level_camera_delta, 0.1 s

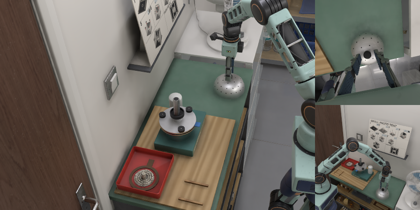R 216 1243 1442, 0 100 0, 32 0 95, 46. Base. Camera 2188, -6 70 71, 100 8 0

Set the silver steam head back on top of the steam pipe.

R500508500500500500500
